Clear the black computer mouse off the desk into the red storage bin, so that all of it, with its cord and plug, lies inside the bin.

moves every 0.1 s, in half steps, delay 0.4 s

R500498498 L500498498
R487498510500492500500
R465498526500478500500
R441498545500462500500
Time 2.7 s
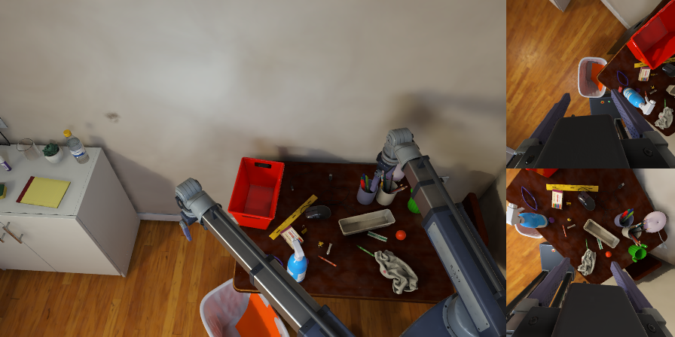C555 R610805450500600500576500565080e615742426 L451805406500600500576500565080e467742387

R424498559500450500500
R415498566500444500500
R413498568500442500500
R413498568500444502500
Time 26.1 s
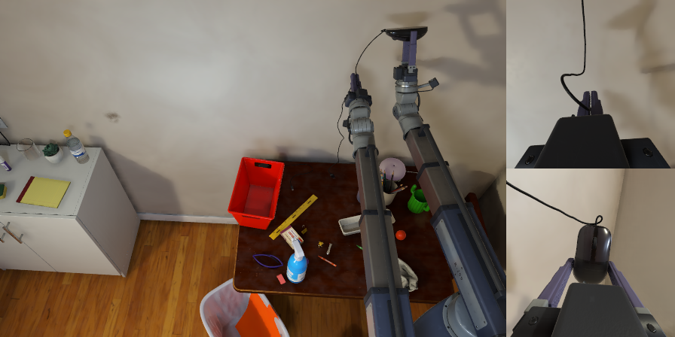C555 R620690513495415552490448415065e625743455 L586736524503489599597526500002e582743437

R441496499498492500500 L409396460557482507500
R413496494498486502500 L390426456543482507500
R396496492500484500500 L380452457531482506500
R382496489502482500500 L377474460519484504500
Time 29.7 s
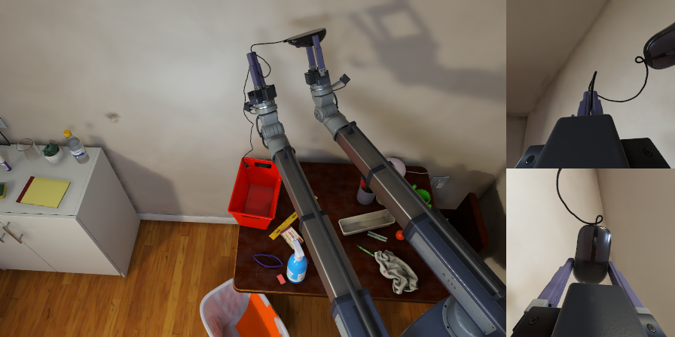C555 R542690511477415548522448418065e568743458 L497694496475422557575521562002e520743436

hold
hold
hold
hold
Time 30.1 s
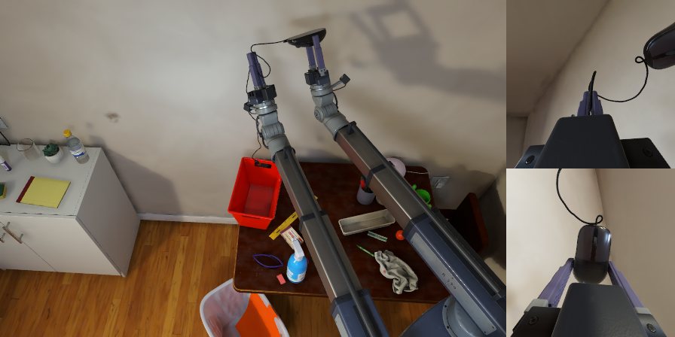C555 R542690511477415548522448418065e568743458 L497694496475422557575521562002e520743436

hold
hold
hold
hold
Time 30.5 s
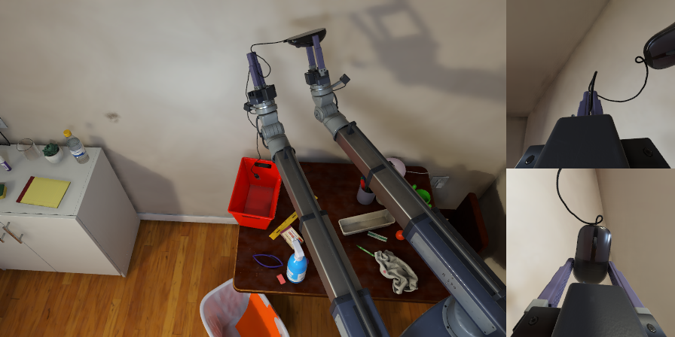C555 R542690511477415548522448418065e568743458 L497694496475422557575521562002e520743436

hold
hold
hold
hold
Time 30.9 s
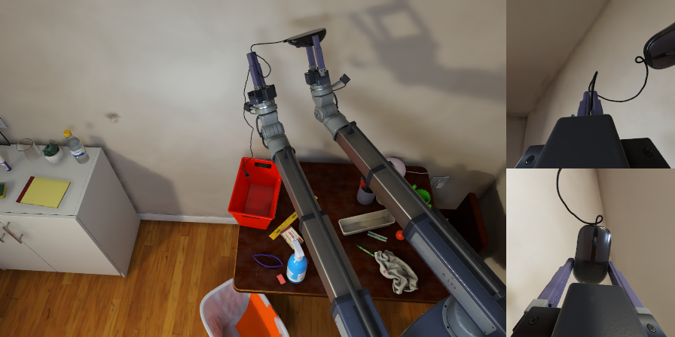C555 R542690511477415548522448418065e568743458 L497694496475422557575521562002e520743436

hold
hold
hold
hold
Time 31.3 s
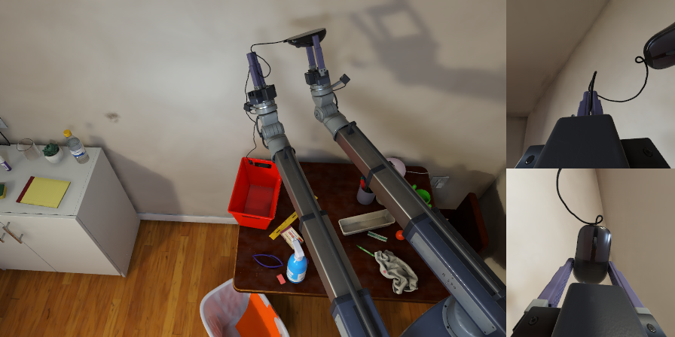C555 R542690511477415548522448418065e568743458 L497694496475422557575521562002e520743436

hold
hold
hold
hold
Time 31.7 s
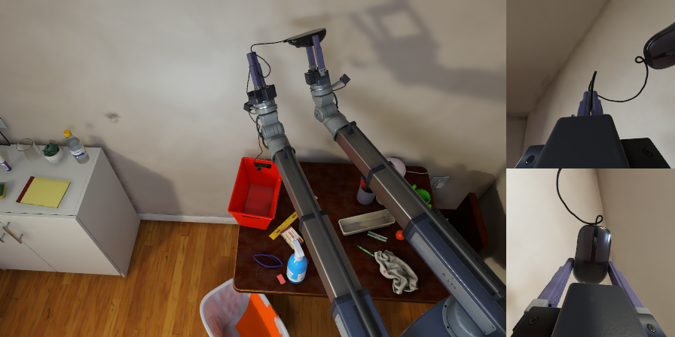C555 R542690511477415548522448418065e568743458 L497694496475422557575521562002e520743436

hold
hold
hold
hold
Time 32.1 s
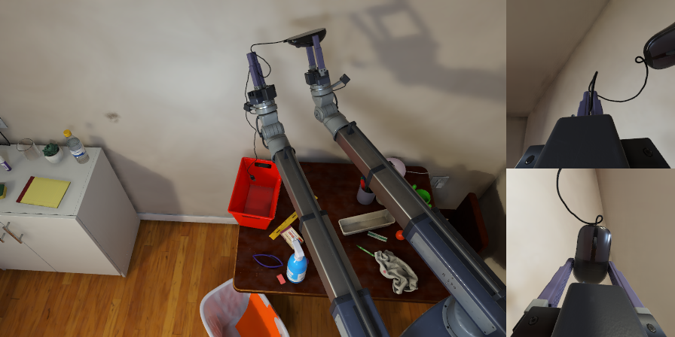C555 R542690511477415548522448418065e568743458 L497694496475422557575521562002e520743436

hold
hold
hold
hold
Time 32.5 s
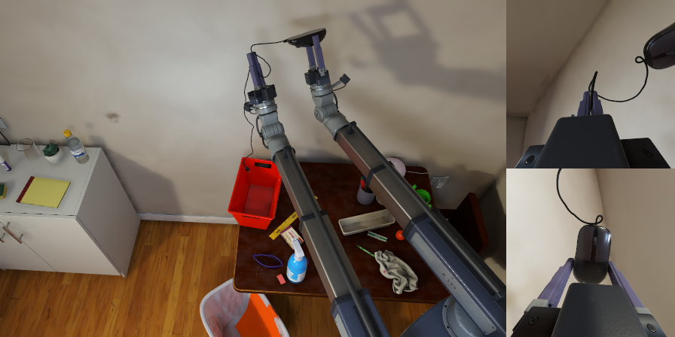C555 R542690511477415548522448418065e568743458 L497694496475422557575521562002e520743436

hold
hold
hold
hold
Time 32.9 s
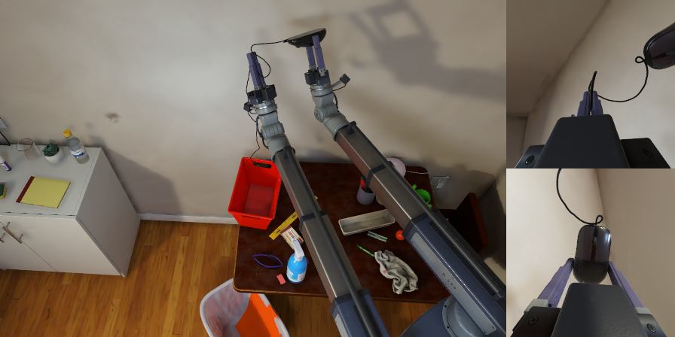C555 R542690511477415548522448418065e568743458 L497694496475422557575521562002e520743436

hold
hold
hold
hold
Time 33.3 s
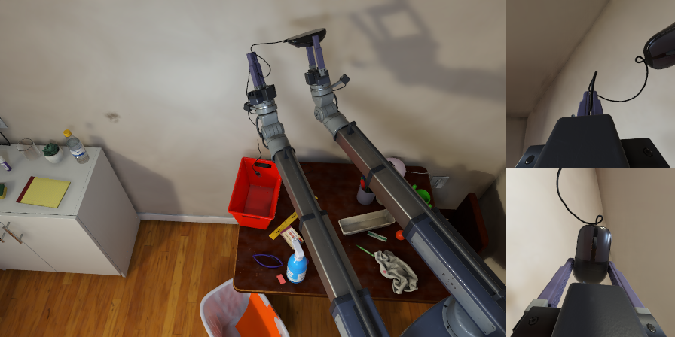C555 R542690511477415548522448418065e568743458 L497694496475422557575521562002e520743436

hold
hold
hold
hold
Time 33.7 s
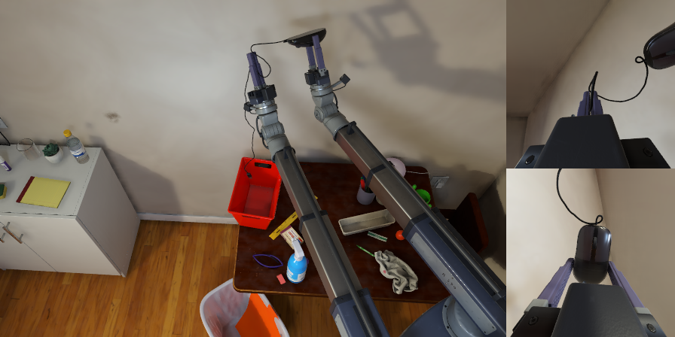C555 R542690511477415548522448418065e568743458 L497694496475422557575521562002e520743436

hold
hold
hold
hold
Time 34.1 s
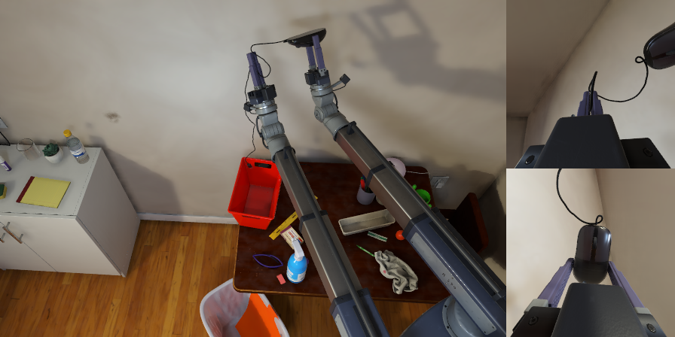C555 R542690511477415548522448418065e568743458 L497694496475422557575521562002e520743436

hold
hold
hold
R491496495500498500500 L498526500483504490500
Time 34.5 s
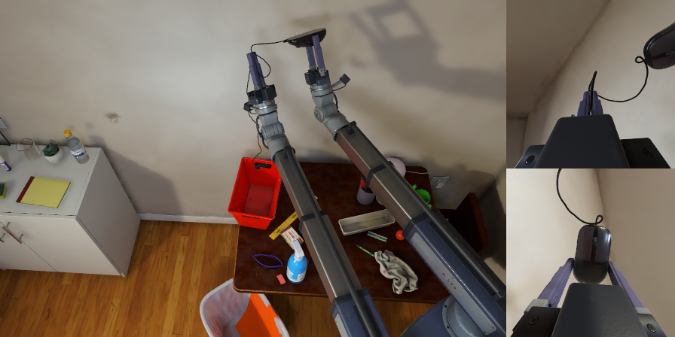C555 R542690511477415548522448418065e568743458 L497694496475422557575521562002e520743436

R481496492500496500500 L495560507463506480500
R469496490500496500500 L495600509446510470500
R462496488500496500500 L495632513433512463500
R460496488500494500500 L497658510427512460500
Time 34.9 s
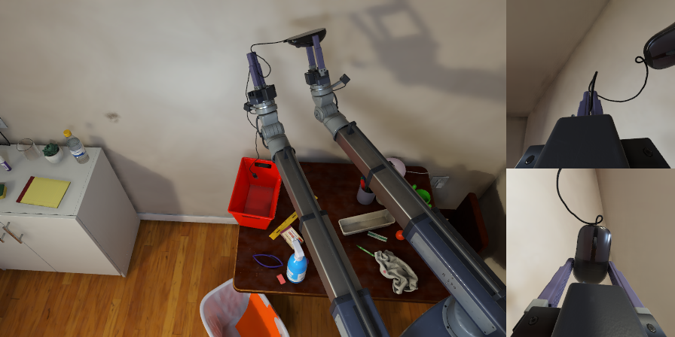C555 R542690511477415548522448418065e567743458 L497695497475423558576522562002e520743435

R460498488502494500500 L499668510427514462500
R463498490502496498500 L501666508429514464500
R465496490500496498500 L500656504434512467500
R469496490500496500500 L504640502440514469500
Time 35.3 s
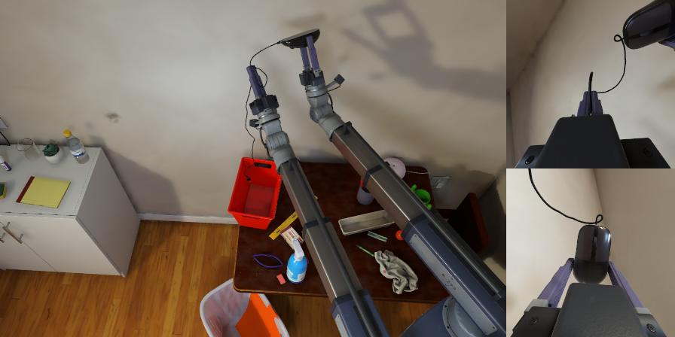C555 R535690509475415547524447418065e562743457 L496717499467459585585526546002e524743421

R471496489500496500500 L504626500444514470500
R473496491500496500500 L504618498447514474500
R473496493500496500500 L504610496447514474500
R475496493 L506590495455514477500
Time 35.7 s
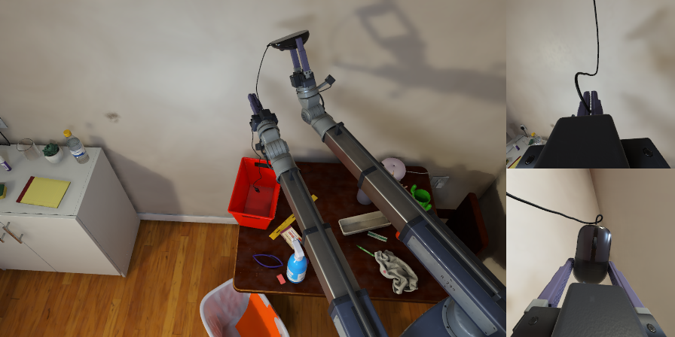C555 R528690508473415546527448419065e556743457 L496750501471511595594521526002e521743418

R481496492502498500500 L506566495466510482500
R491496493 L504536496481506490500
hold
hold
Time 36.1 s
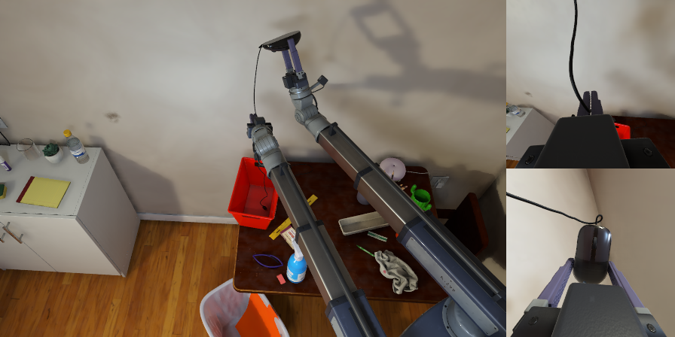C555 R522690507472415545529447420065e552743457 L497774501487549586599509510002e513743425

L502496496500500500500
hold
R500498496
hold
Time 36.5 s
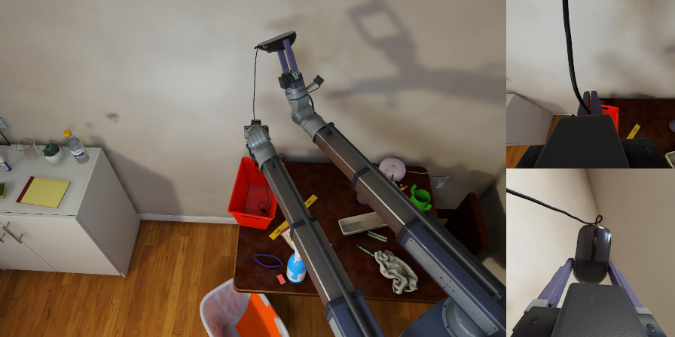C555 R520690507471415545529448420065e551743457 L497781501493560580600504505002e510743428

hold
hold
hold
hold
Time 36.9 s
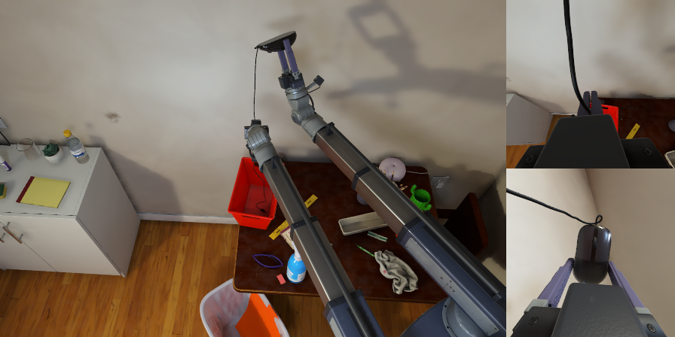C555 R520690507471415545529448420065e551743457 L497781501493560579600504505002e510743428

L500496496502500500540
L500496496502500500540
L500496498500500500540
L500496498500500500540
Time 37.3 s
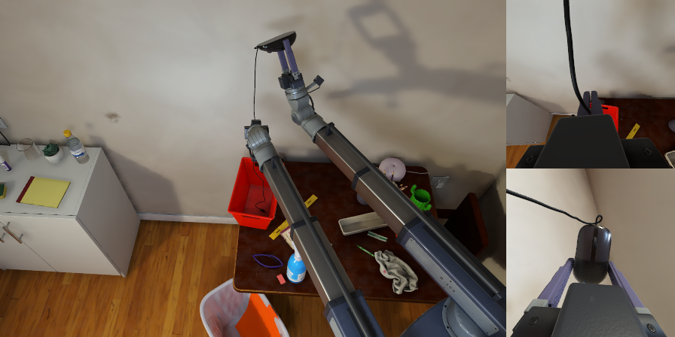C555 R520690507471415545529448420065e551743457 L497781501493560579600504505002e510743428

L502496498500500500536
hold
hold
hold
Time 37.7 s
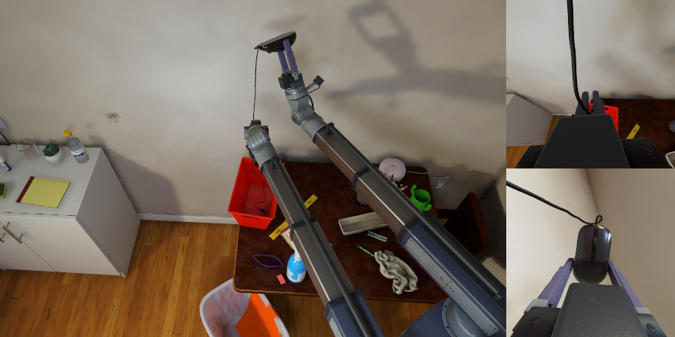C555 R520690507471415544530448420065e551743457 L497781501493560580600504505017e510743428

hold
hold
R500496496498500500500 L501496494
R495506494492500497500 L503496471
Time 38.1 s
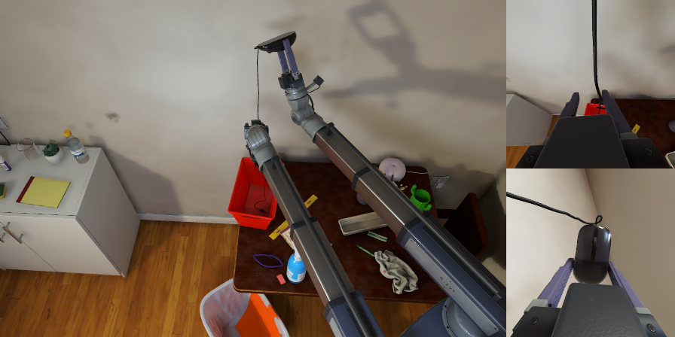C555 R520690507471415544529448420065e551743457 L497781501493560580600504505048e510743428

R491516491485498492500 L503498441500498500500
R484530486478496486500 L508498409500496500500
R480544482472496481500 L511496388500496500500
R478562486463498476500 L508496380502494500500
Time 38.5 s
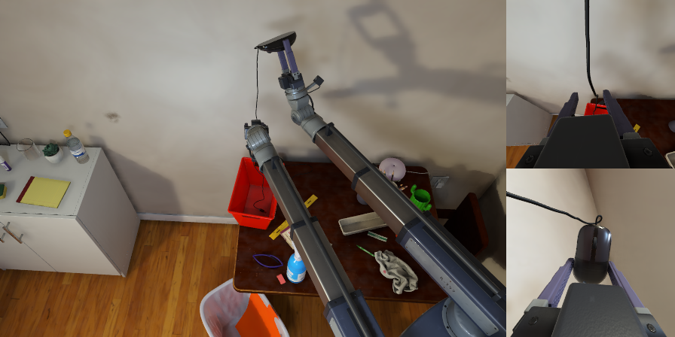C555 R519691507471416545529447420065e551743456 L497781501494560580600504505048e510743426

R479582490456498471500 L503496383502494500500
R481604496452498465500 L496494394502492500500
R486620502447500460500 L491492406502492500500
R491630505447500460500 L489492419502492502500
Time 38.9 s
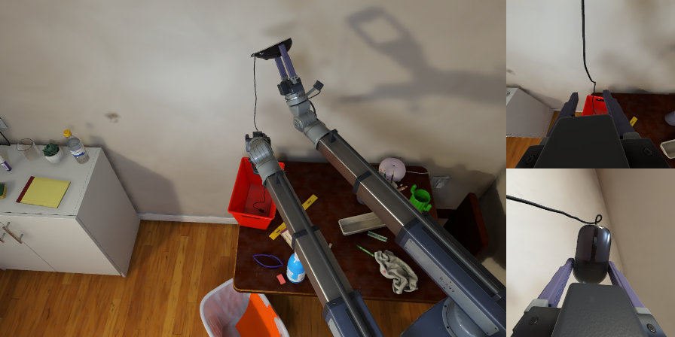C555 R516699505462429559524431432065e554743445 L499781482492560579600504508048e514743405

R493634505447500460500 L486492429502494502500
R494638505447500460500 L484492433504494502500
R494640503447500460500 L484490435504492502500
R494642501447500460500 L484490435504492502500
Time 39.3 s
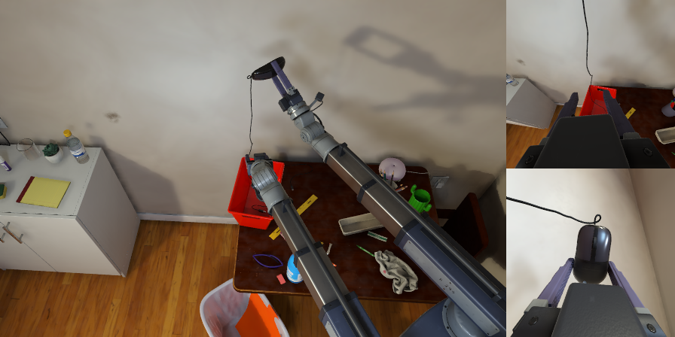C555 R512721505448464578504408461065e559743434 L497780460487559580599503513048e516743386

R494644497445498458500 L485492437502492502500
R489642493445496456500 L485492441502492502500
R484636488445494456500 L486492445502494502500
R480628482445492456500 L489492453502494502500
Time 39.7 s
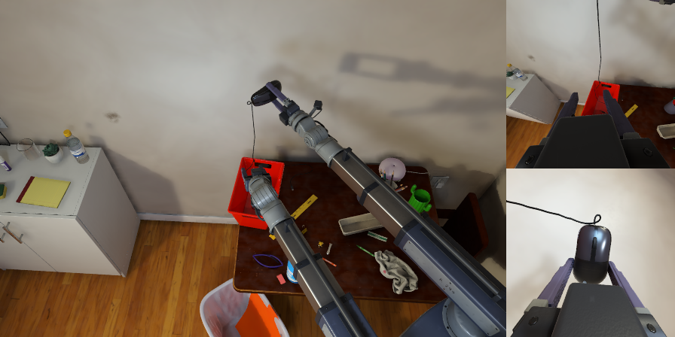C555 R511750506444510582477403497065e559743434 L494778447482556581598504519048e516743372

R477618476444492454500 L489492459502494502500
R473602473445490456500 L492494465
R470586471445488456500 L492494467502496502500
R470568471447486458500 L495494470
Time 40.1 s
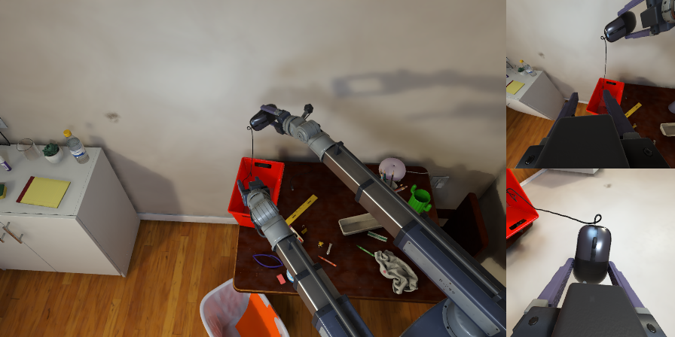C555 R508779504452557567449420531065e550743443 L491777435478555581597505523048e517743361

R472548471451486461500 L495494472
R477528474458488469500 L495496476500498500500
R484514480467490476500 L496496480500496500500
R493504489480494486500
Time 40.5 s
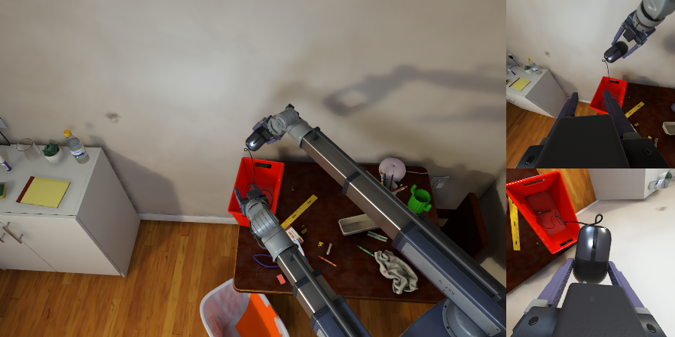C555 R501801499475592530424462552065e532743459 L489776427474553581596506527048e518743355

hold
hold
hold
hold
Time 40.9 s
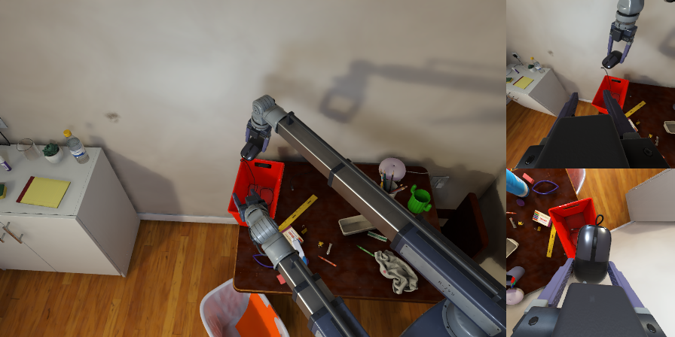C555 R497805495491599506415489552065e519743471 L488776424473553580596506529048e518743352

R500498498
hold
L504498498
hold
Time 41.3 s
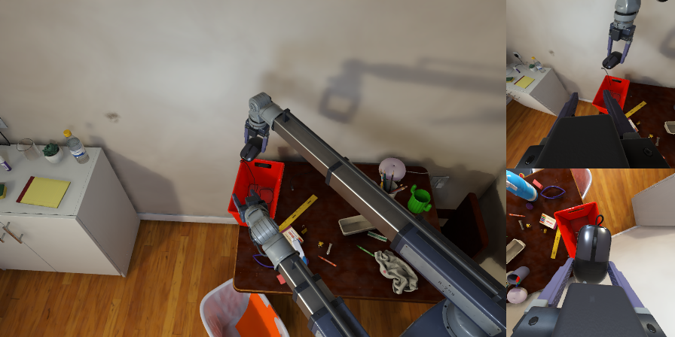C555 R497805495491599505415489552065e518743471 L488776424473553580596506529048e518743352

hold
hold
hold
hold
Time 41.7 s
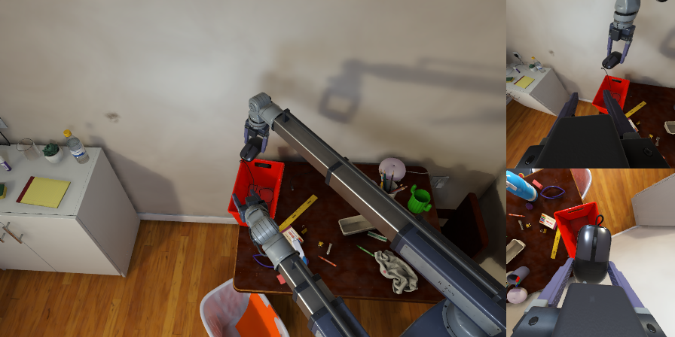C555 R497805495491599505415489552065e518743471 L488776424473553580596506529048e518743352

R502502498e500506500 L502502498e500506500
R502512498e500516500 L502512498e500516500
R502524498e498528500 L502524498e500528500
R500534498e498536500 L500534498e500536500
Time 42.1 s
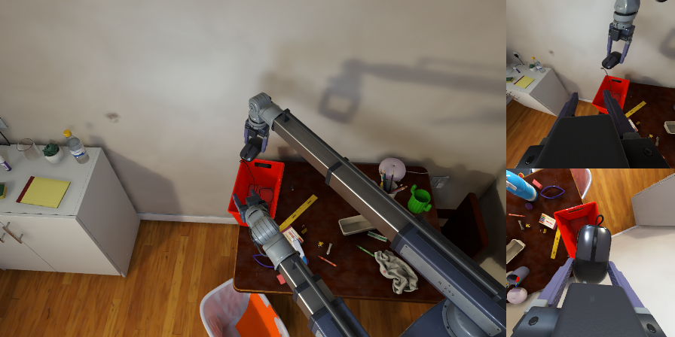C555 R497805495491599505415489552065e518743471 L488776424473553580596506529048e518743352

R500544498e498542500 L500544498e500542502
R502552498e496546502 L502552498e498546504
R502556498e496546502 L502556498e498546504
R502556500e496544502 L502552498502500502500e498544504
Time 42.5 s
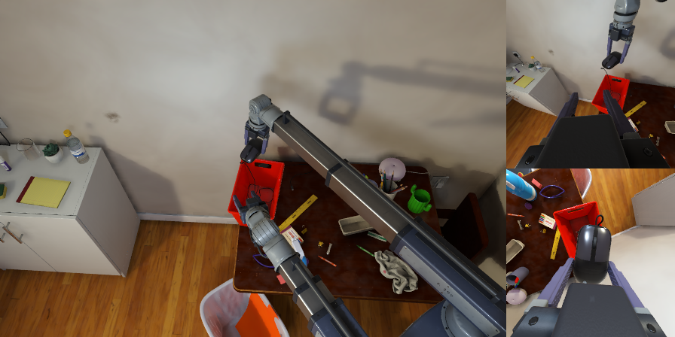C555 R497809495491599505415489552065e518748471 L488780424473553580596506529048e518748352

R500554500e498546502 L500548498e500546502
R500556498e498544500 L502550498e500544502
R502556498e498546500 L502550498e498546502
R502556498e500546500 L502548498e500546502
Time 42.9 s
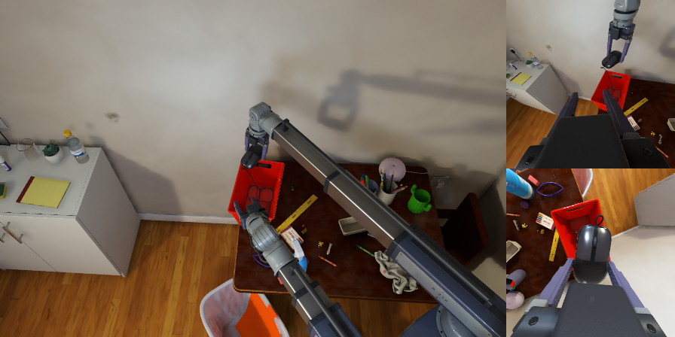C555 R497819495491599505415490552065e518758472 L488791424473554580596506529048e518758352

R502554498e500546500 L500548498e498546500
R500554498e498546500 L500548498e498546500
R500556498e498546500 L500552498e498546502
R500556498e498546500 L502550498e500546502
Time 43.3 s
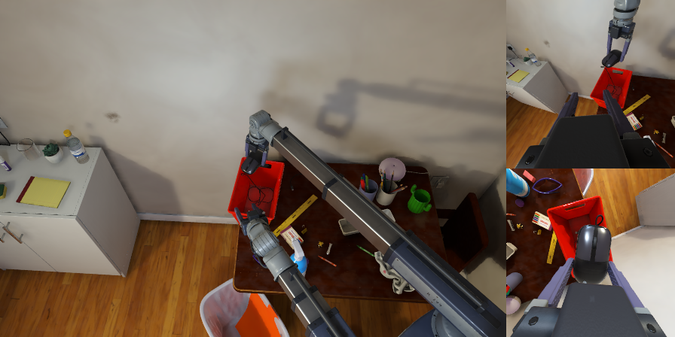C555 R497829495491599505415490552065e518768472 L488801424473554580596506529048e518768352

R502554498e500546500 L502548498e500546500
R502554498e500546500 L502548498e500546500
R502556500e498546500 L502548498e498546502
R502554500e498546502 L500548498e500546500
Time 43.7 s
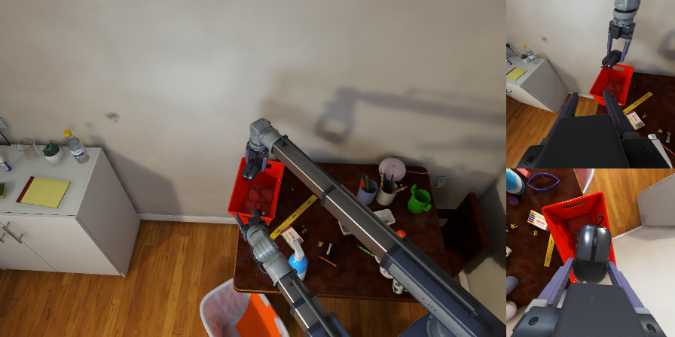C555 R497839495491599505415490552065e518778472 L488811424473554579596506529048e518778352

R502554498e498546500 L500548500e500546502
R500556498e498546500 L502550500e498546502
R500554498e498546500 L502548498e500546500
R500548498e500546500 L502542498e500546498
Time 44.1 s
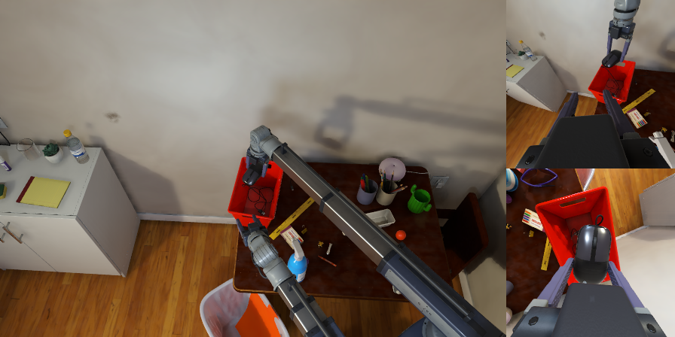C555 R497849495491599505415490552065e518788472 L488821423473554580596506529048e518788352

R502538498e502542498 L500532498e502542496
R502524498e502528500 L500522498e500528498
R502508500e500512500 Le500512498
L502500498
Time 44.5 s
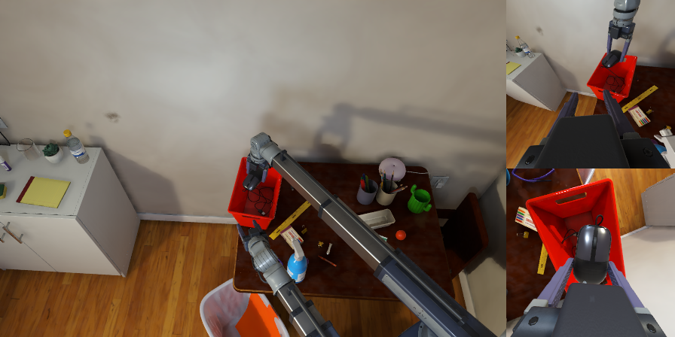C555 R497859495491599505415490552065e518798471 L488830424473554580596506529048e518798352

hold
hold
hold
R500502498 L502502498
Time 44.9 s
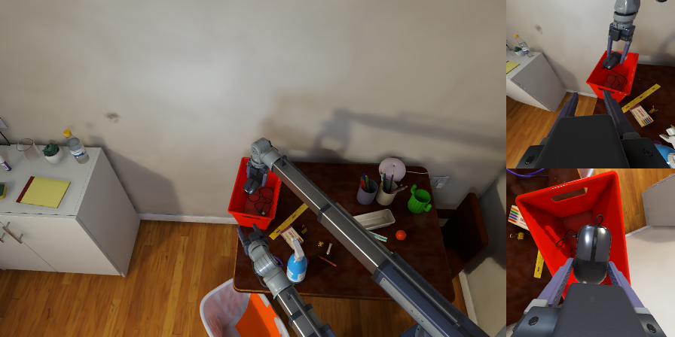C555 R497864495491599505415489552065e518801471 L488835424473553580596506529048e518801352

R500510498e498514500 L502510498e500514500
R502520498e498524500 L500520498e500524500
R502532498e500534500 L500532500e498534500
R502542498e498542500 L500544500e498542502
R500552500e496546502 L502552498e498546504
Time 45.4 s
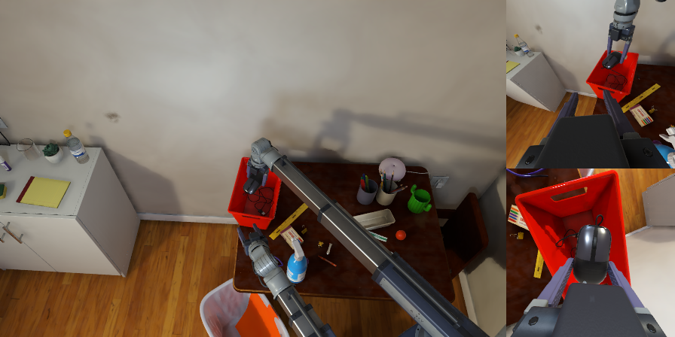C555 R497865495491599505415489552065e518803471 L488836423473553580596506529048e518803352

R500556500e496546502 L502556498e498546504
R500556498e496546502 L502554498e498546504
R502556498e498546500 L500550498e498546502
R502554498e500546500 L500548498e500546500
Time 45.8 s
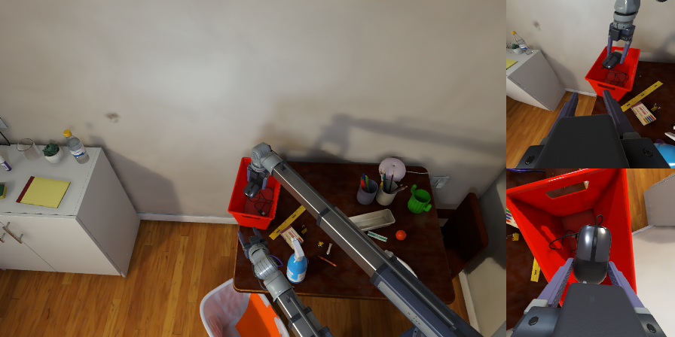C555 R497874495491599505415489552065e518811471 L488845424473553580596506529048e518811352

R502556498e498546500 L500550498e498546502
R500556500e498546500 L502550498e500546502
R500554500e498546500 L502548498e500546500
R500556498e498546500 L502550500e500546502
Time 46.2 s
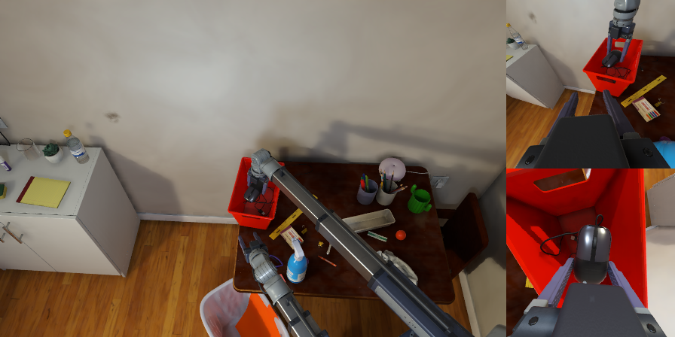C555 R497884495491599505415490552065e518821472 L488855424473554580596506529048e518821352

R502554498e500546500 L500548500e498546502
R502554498e500546500 L500548498e500546500
R502554500e498544500 L502546498e500544500
R500554500e498544500 L502548498e500544500
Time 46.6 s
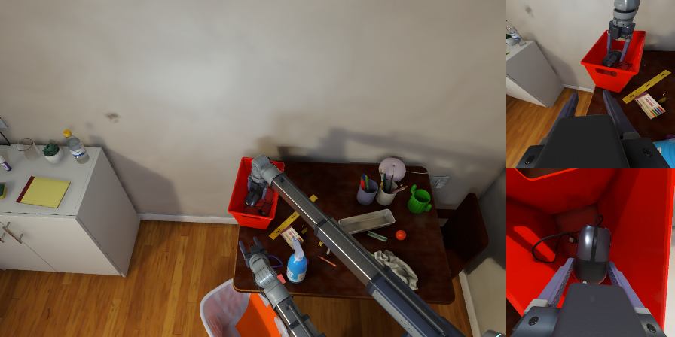C555 R497895495491599505415490552065e518831472 L488867424473554580596506529048e518831352

R500554500e498546500 L502548498e500546502
R500552498e498546500 L500548498e498546500
R502546498e500544498 L500540498e500544498
R502536498e502540498 L500530500e500540498
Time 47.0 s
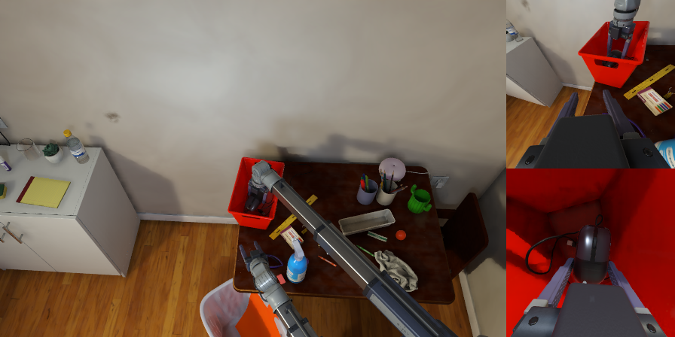C555 R497904495491599505415490552065e518841472 L488875424473554580596506529048e518841352

R502520500e500524500 L502518500e500524498
hold
R500498498
hold
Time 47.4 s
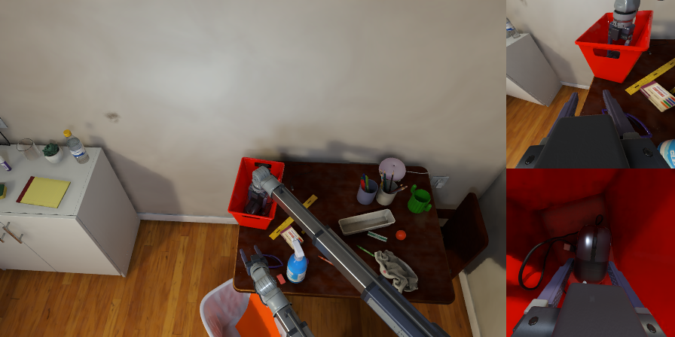C555 R497914495491599505415489552065e518851471 L488884424473553581596506529048e518851352

hold
R500498498500500500516
hold
hold
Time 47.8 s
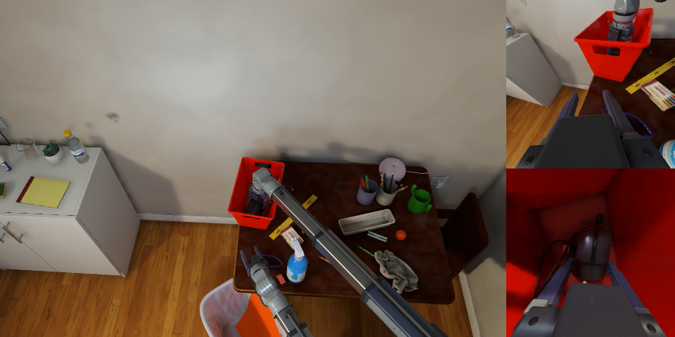C555 R497914495491599505415490552065e518851472 L488885424473553580596506529048e518851352

hold
R500498500 L500498498
L500498498
hold
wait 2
